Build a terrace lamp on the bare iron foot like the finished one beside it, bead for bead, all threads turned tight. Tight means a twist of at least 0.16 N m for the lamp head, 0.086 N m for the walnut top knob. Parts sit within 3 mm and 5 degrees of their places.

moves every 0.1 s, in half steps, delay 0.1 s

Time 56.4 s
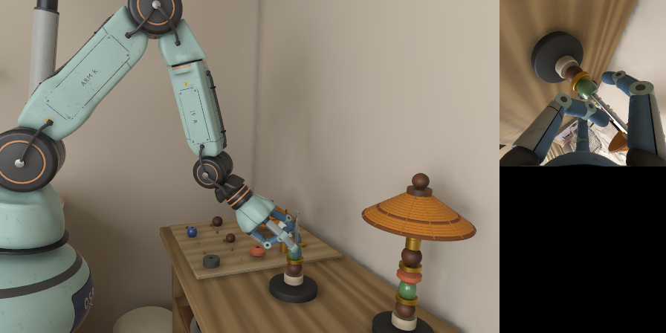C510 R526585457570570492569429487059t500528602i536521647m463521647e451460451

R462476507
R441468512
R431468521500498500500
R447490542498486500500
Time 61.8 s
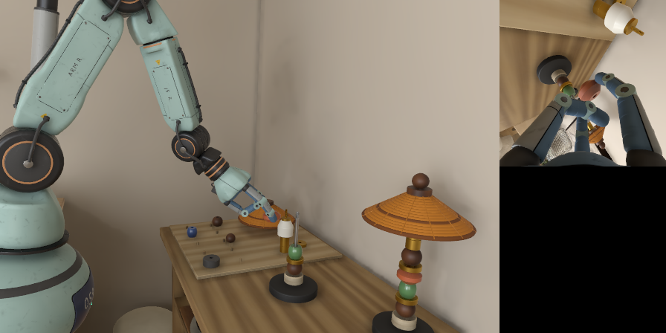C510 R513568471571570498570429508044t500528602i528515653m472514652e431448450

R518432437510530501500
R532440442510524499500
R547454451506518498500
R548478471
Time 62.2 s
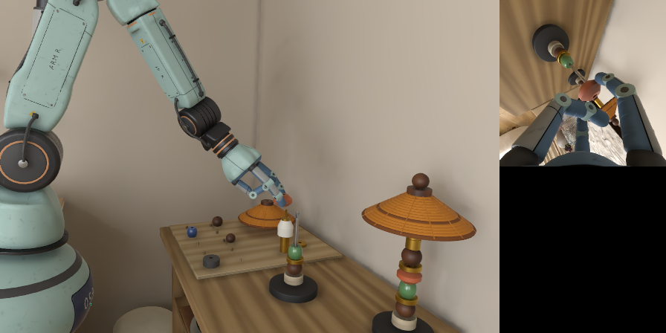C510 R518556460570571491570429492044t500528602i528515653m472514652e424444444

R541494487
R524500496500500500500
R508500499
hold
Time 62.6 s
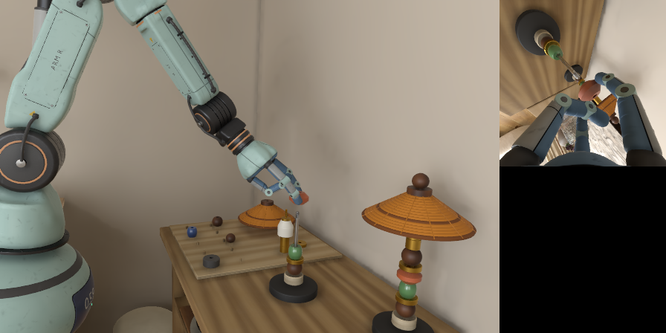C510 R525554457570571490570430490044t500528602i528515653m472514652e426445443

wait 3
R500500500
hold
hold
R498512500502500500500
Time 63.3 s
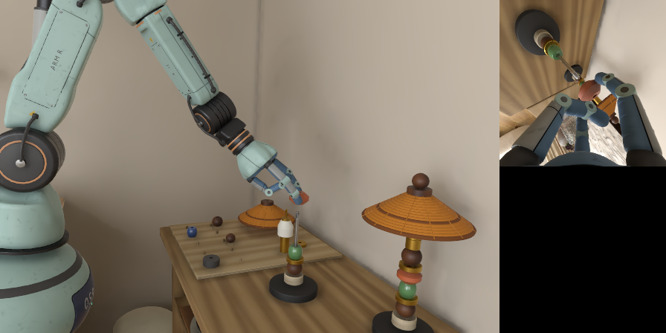C510 R525554457570571490570429490044t500528602i528515653m472514652e427445443

R498524502
R500526502
R500520500
R498518500
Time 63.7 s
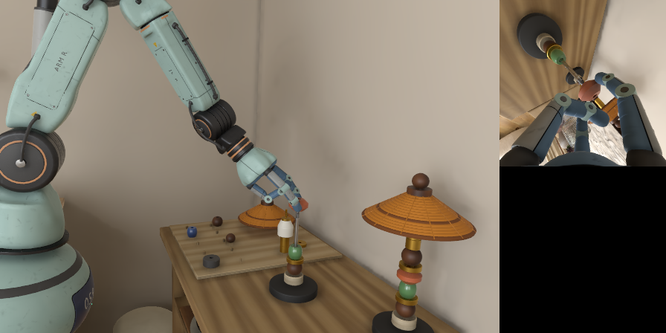C510 R525559457570571490570429489044t500528602i528515653m472514652e430447444

R498522500
R500536500
R500552500
R500560500
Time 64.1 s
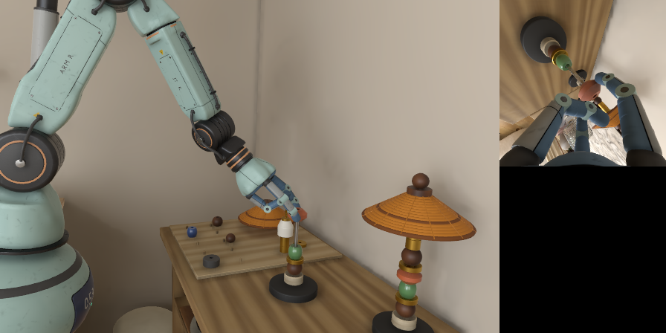C510 R525567457570571490570430489044t500528602i528515653m472514652e436450447

R500562500
R500552500
R500536500
R498518500
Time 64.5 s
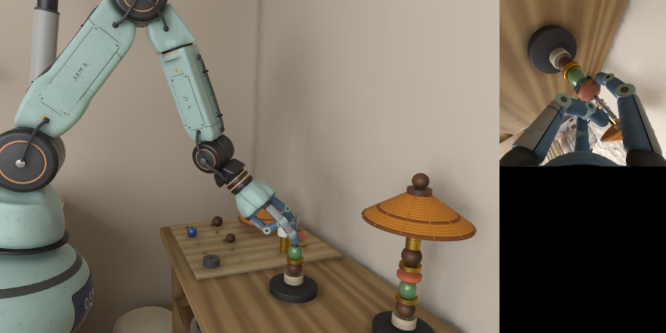C510 R525578457570571490570429489044t500528602i527515653m472514652e445456450

hold
hold
hold
Ri506504500m494504500
Ri504503499m496503499
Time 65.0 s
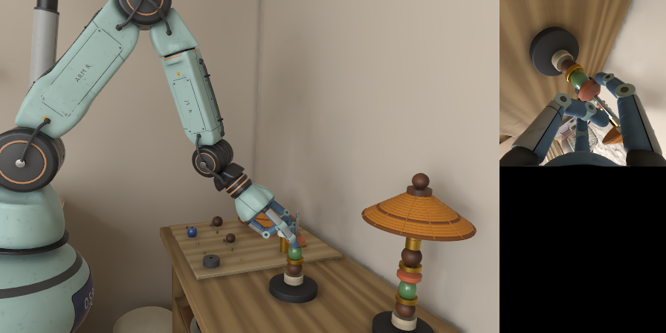C510 R525579457570571490570429489045t500528602i528515653m471515652e446456450

Ri504503499m496503499
Ri504503499m496503499
Ri504503498m496503498
Ri504503498m496503498
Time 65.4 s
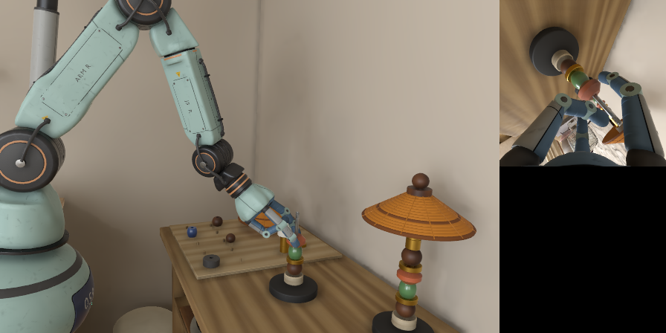C510 R525579457570571490570429489053t500528602i533518652m467518651e446456450

Ri504503498m496503498
Ri504502498m496503498
Ri504502498m497503498
hold
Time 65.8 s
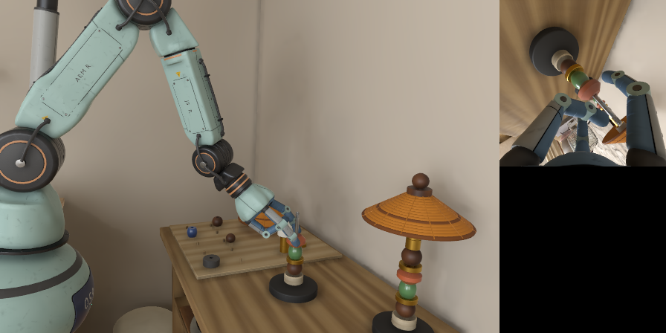C510 R525579457570571490570429489060t500528602i537521649m462521648e446456450

Ri501501498m501500498
Ri499500498
R496498500
R478486502
R457472509
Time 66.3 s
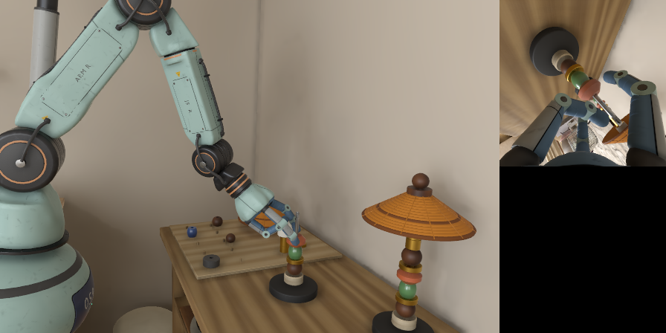C510 R524578457570571490570430489060t500528602i537522647m463521647e444455450

R440460524500498500500
R437460541500492500500
R472474562500478500500
R512492583500468500500
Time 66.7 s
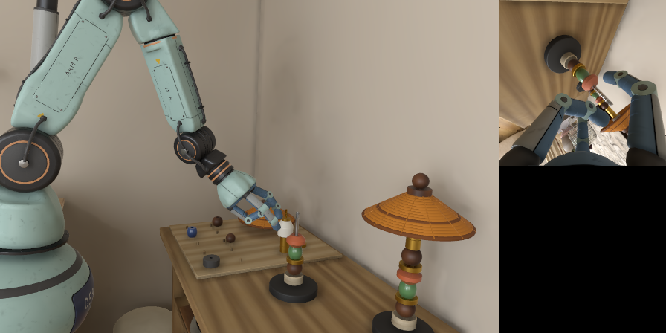C510 R512571464571571494570429493060t500528602i537522646m463521647e433449449

R533502592500464500500
R535504594500462500500
R533512594500460500500
R532524590500460500500
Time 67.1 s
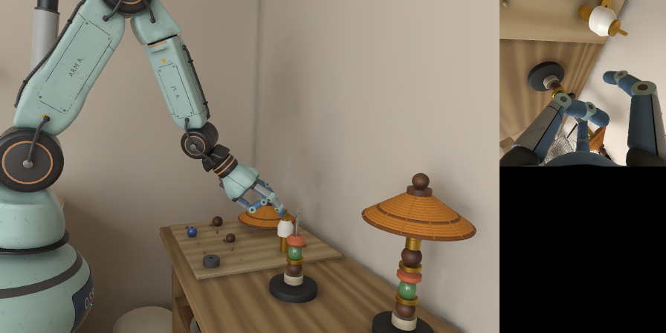C510 R518571484570571512569429512060t500528602i537522646m463521647e438452454

R532538580502462500500
R527546568502466500500
R519542547502474500500
R512534529502482500500
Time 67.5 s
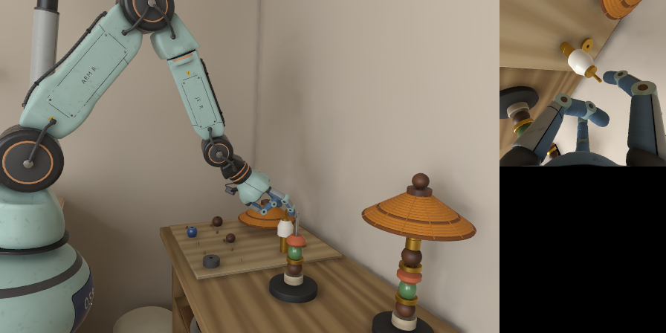C510 R524579501564571530564429530060t500528602i537522646m463521647e447460460

R505518516
hold
R500500500500498500500
hold
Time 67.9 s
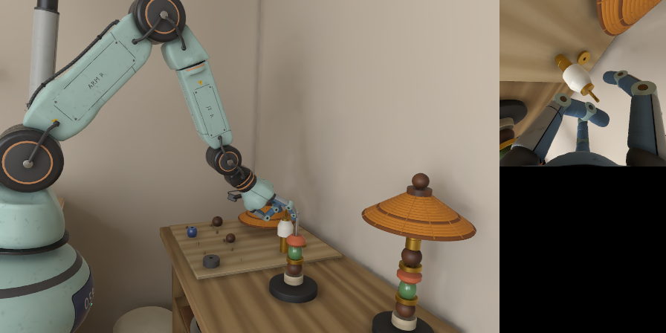C510 R525582504563570534562429533060t500528602i537522646m463521647e450462461

hold
hold
hold
R500514500
R502530500
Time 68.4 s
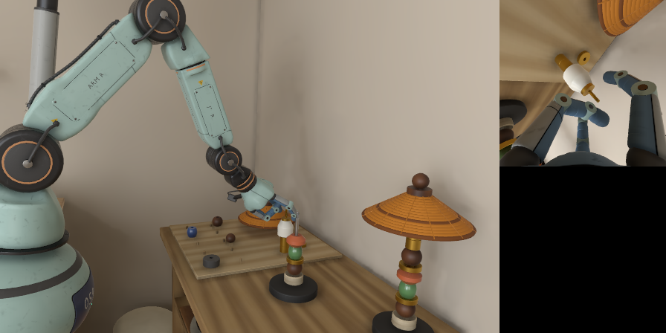C510 R525583504562570534562429534060t500528602i537522646m463521647e450463461

R502538498
R500538498
R500532498
R500520498
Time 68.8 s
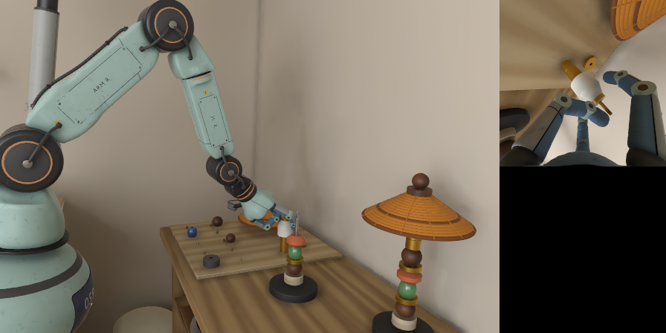C510 R525591504562571534562429534060t500528602i537522646m463521647e455468463

R500510500
hold
hold
hold
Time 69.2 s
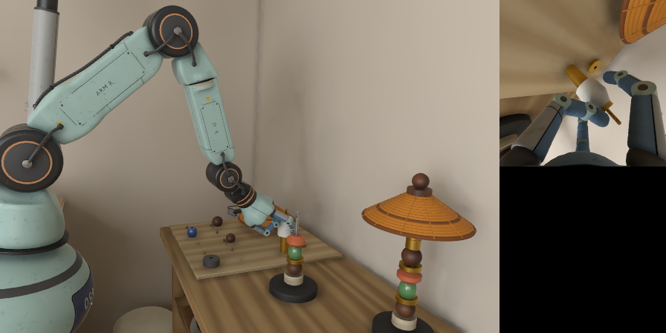C510 R525593504562570534562429534060t500528602i537522646m463521647e456469464

Ri496497502m504497502
Rm504498502
Rm504498502
Ri496498502m504498502
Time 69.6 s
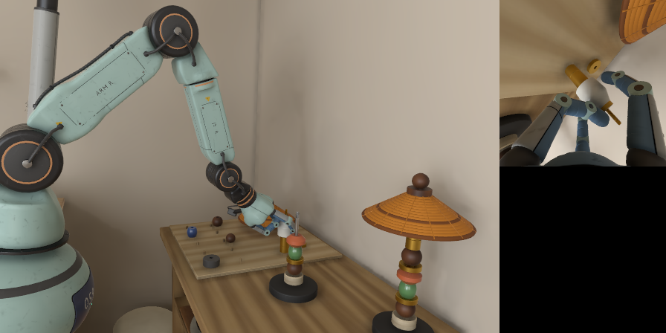C510 R525593504562571534562429534055t500528602i534520648m466520648e456469464

Ri496498501m504498501
Ri496498501m504497501
Ri496498501m504497501
Ri496497501m504497501
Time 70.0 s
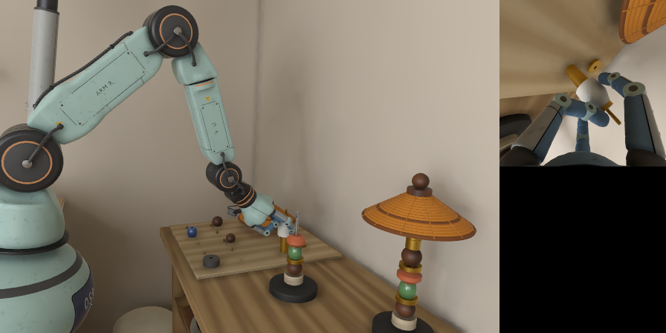C510 R525593504562571534562429534048t500528602i530517650m470517650e456469464

Ri496497501m505497501
Ri495497500m506497500
Ri495498501m506497500
Rm507497500
R500498500i494499501m507498500
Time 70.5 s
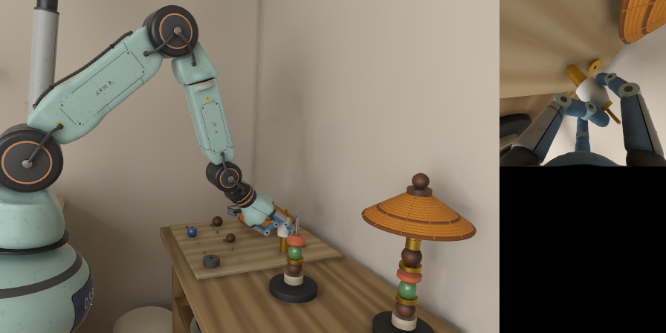C510 R525593504562570534562429534045t500528602i528516652m473515651e456469464

R500482500i492498499m507498499
R502464498500502500500
R509456489500510500500m506500499
R519462479500518498500
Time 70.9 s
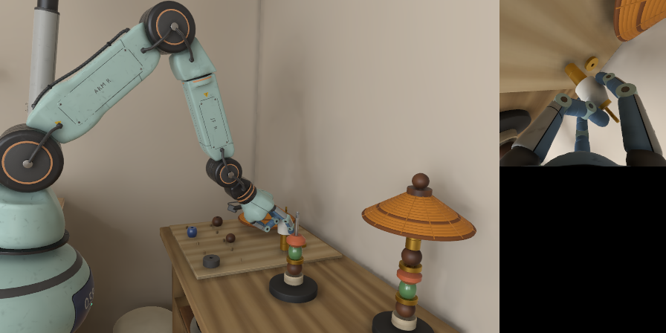C510 R525589503562571534562429533043t500528602i528515652m474513652e454466462

R526484470500526498500
R532504466500532500500
R532514466500534500500
R531514464500534500500
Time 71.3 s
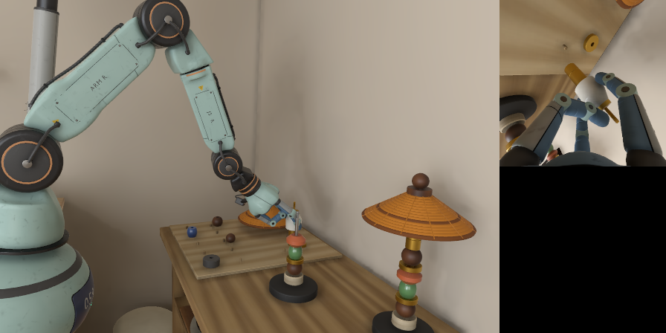C510 R531585496568570520568429519043t500528602i528515652m473513652e453466462

R537512453498526500500
R542508447498518500500
R537506451
R528502464
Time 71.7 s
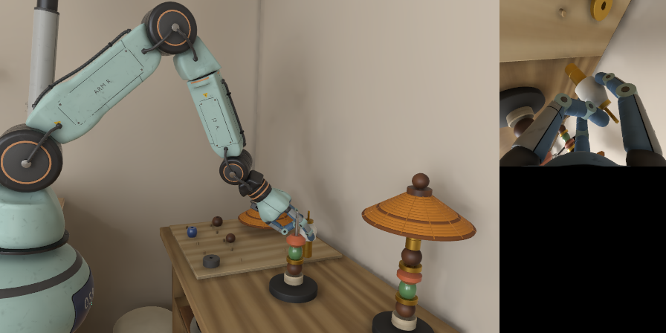C510 R540588486570571507570429507043t500528602i528515652m473513652e457469460

R515500481
hold
R500498500500500498500
hold
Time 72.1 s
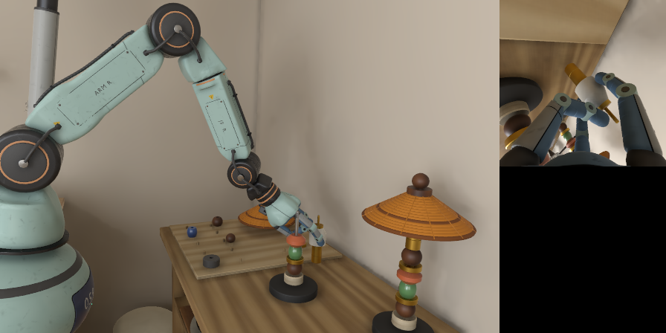C510 R543588482570571507570429507043t500528602i528515652m473513652e458469459

hold
hold
hold
R498512500500500502500
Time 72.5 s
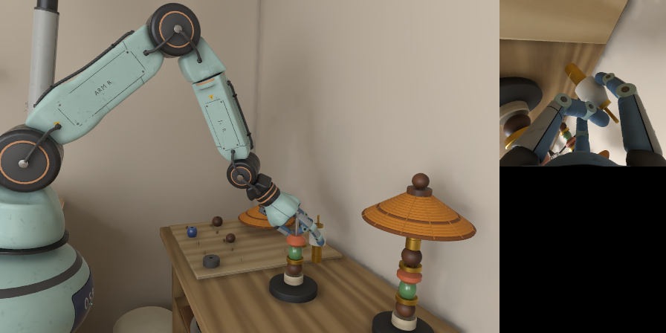C510 R543588482571570507570429507043t500528602i528515652m473513652e458469459

R498524500500500504500
R500526500498500504500
R500520500
R498516500
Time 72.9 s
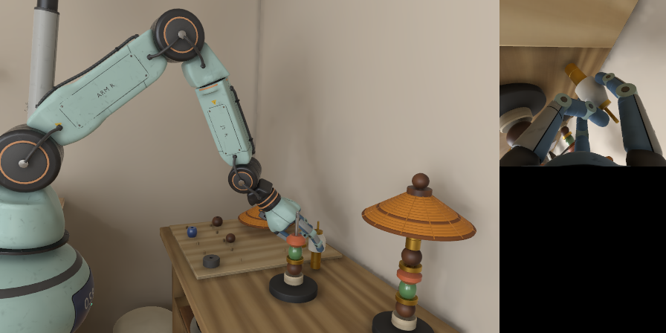C510 R543593482569572507572431508043t500528602i528515652m473513652e460472460

R498512500
R500506500
hold
hold
hold
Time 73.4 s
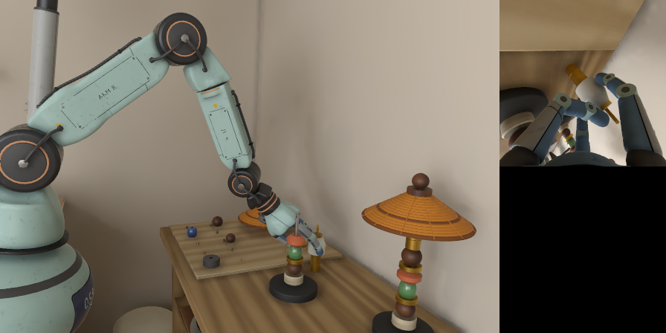C510 R542595482569572507572431508044t500528602i527515652m473514652e461473460

Ri505503499m496503499
Ri504502499
Ri504502499m496503499
Ri505503499m495503499
hold
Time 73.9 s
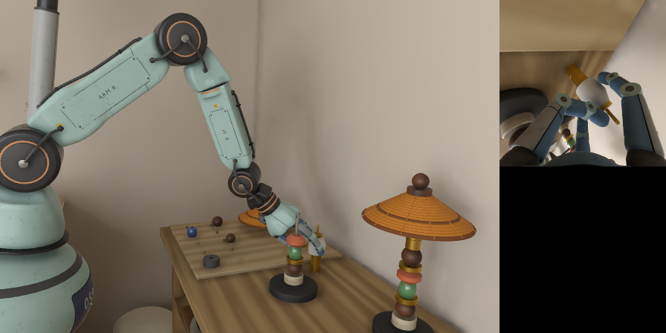C510 R542595482569572507572431508051t500528602i532518651m469517651e461473460

Ri504503498m496503498
Ri504503498m496503498
Ri504503498m496503498
Ri504502498m496503498
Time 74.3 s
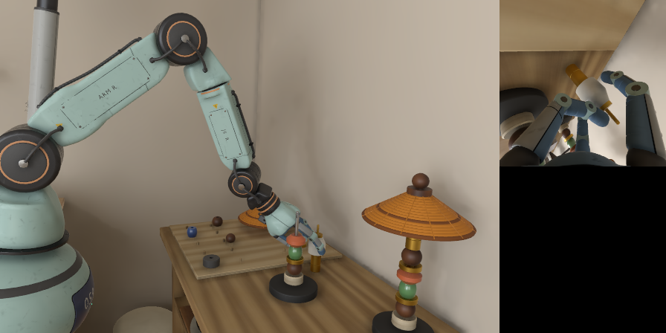C510 R542595482569572507572431508058t500528602i536521649m464520649e461473460

Ri502501498
Ri500500498m499501498
Rm500500499
R498498500
R482488497
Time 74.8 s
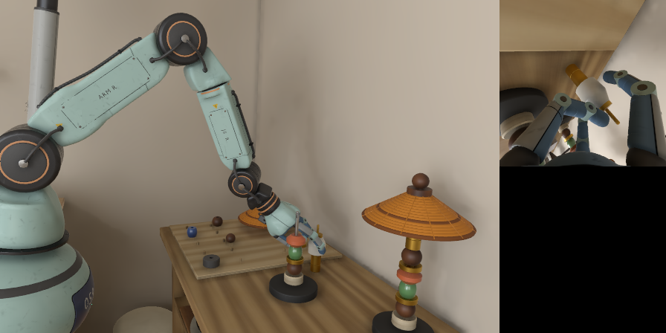C510 R542595482569572507572431508060t500528602i537522647m462522647e461473460

R462476497
R442464502
R437462515500498500500
R465476545502490498500
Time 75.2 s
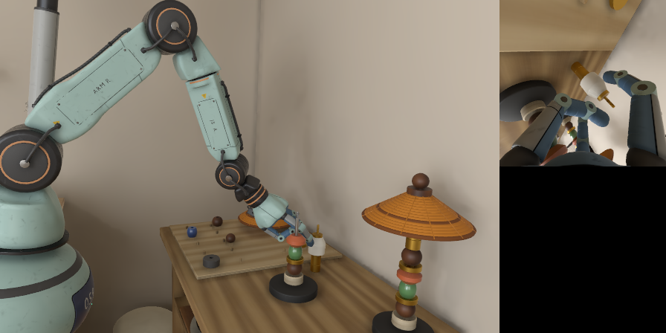C510 R531588483569572507571430508060t500528602i537522647m462522647e453465460

R501496576504480496500
R524514588502476496500
R526526588502474496500
R524532584502474496500
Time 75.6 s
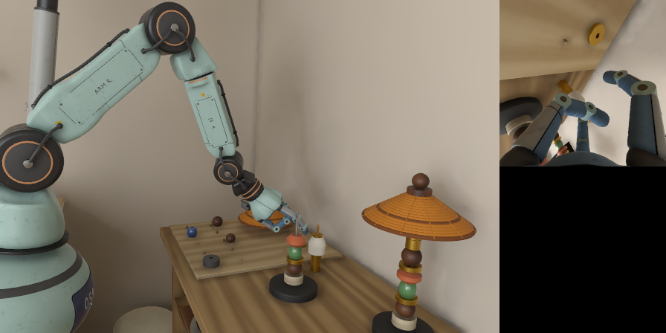C510 R533589499569570518568428517060t500528602i537522647m462522647e454467464

R522534579502476498500
R516530561502484498500
R509522541500490498500
R503510520500494498500
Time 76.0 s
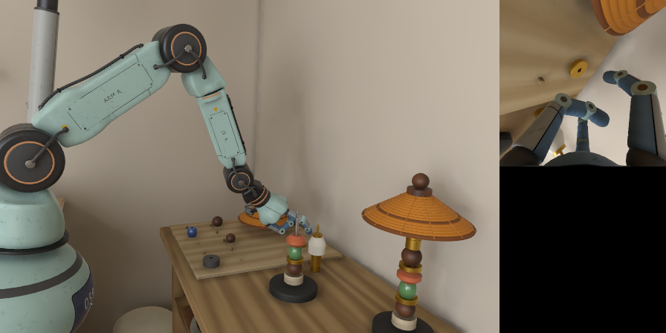C510 R537596515567568528563427527060t500528602i537522647m462522647e460478471

hold
hold
hold
hold
hold
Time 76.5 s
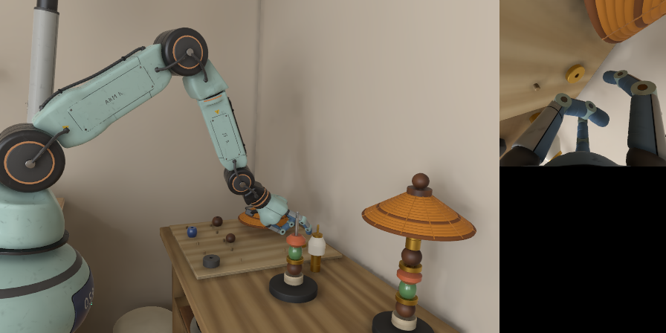C510 R537596516567568529562427527060t500528602i537522647m462522647e460478472

hold
R502516502
R502532502
R500538504
R500536504
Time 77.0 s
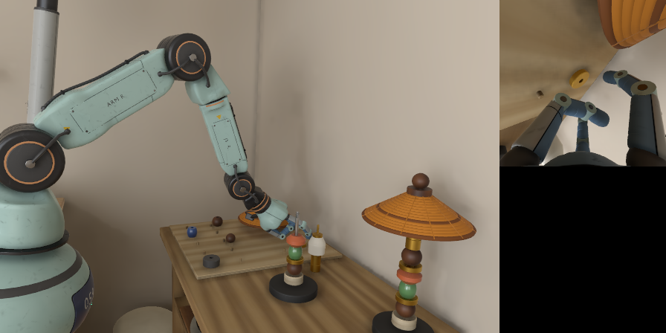C510 R537601516567568529562427527060t500528602i537522647m462522647e462482473

R500530502
R500522500
R500512500
hold
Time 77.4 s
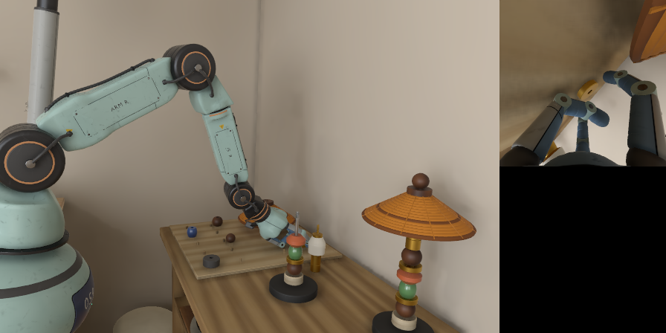C510 R537606516567568529562427527060t500528602i537522647m462522647e464486475

hold
hold
Ri493496502m508495501
Ri495497502m505497502
Ri495497502m505497502
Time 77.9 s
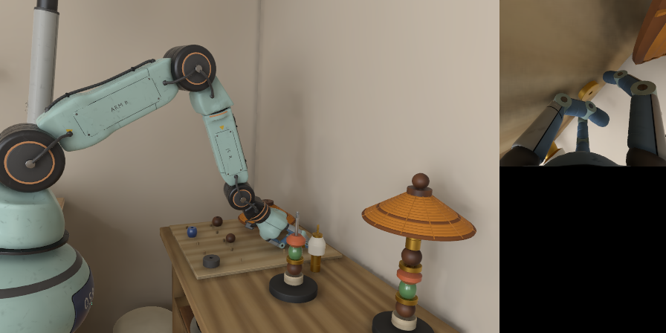C510 R537606516567568529562427527056t500528602i535520648m465520648e464486475

Ri494497502m506497502
Ri494497502
Ri494497502m506497502
Ri493496501m507496501
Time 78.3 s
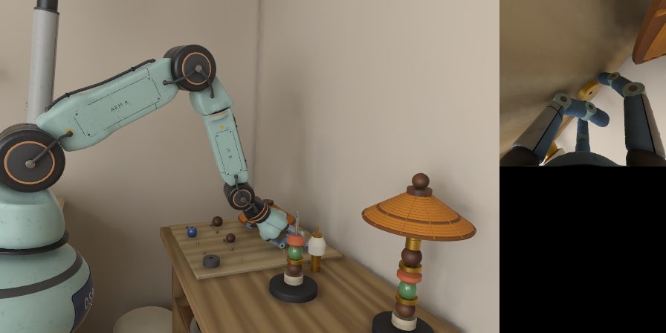C510 R537606516567568529562427527048t500528602i530517650m470517650e464486475

Ri493495500m508495500
Ri492494499m509494499
Ri491494498m509494498
R500504500500500502500
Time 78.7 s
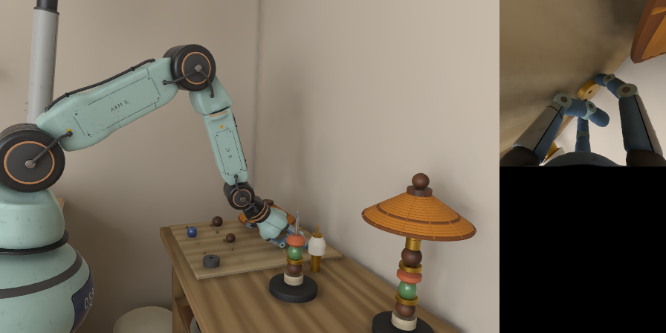C510 R538606516568568529562426527042t500528602i526515652m474515652e464486475

Ri492495498
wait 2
R500512500
R500516500
R500512500
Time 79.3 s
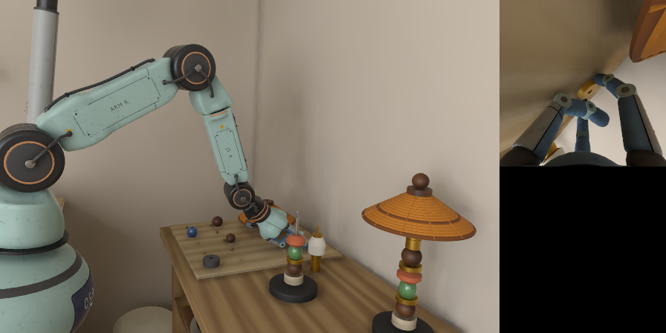C510 R538606516568567530562426527042t500528602i526515652m474515652e464486475

R502504500m508493498
R502484500
R500462496m508494498
R499436482500504500500i492499499m507500499
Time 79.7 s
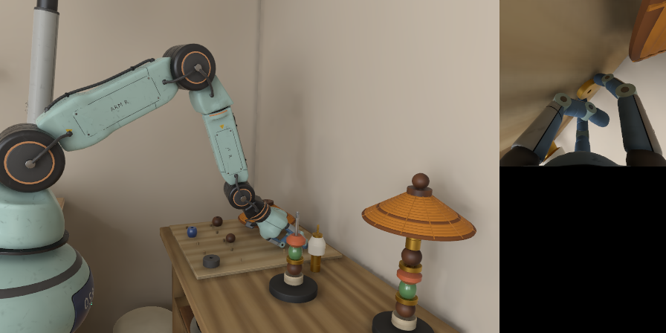C510 R538605516567568529562427527040t500528602i526512651m475512651e464485474

R495422462500510500500m507502499
R494426444500514500500
R491432428500518500500
R489438425500522500500
